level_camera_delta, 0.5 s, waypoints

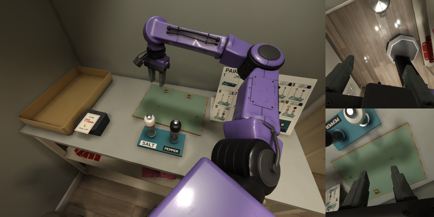R -24 405 507, 0 100 0, -82 0 57, 42. L -531 224 -147, 0 100 0, 73 0 69, 94. Base. Head -43 50. Camera 681, 0 76 65, 100 0 0

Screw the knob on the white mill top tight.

done
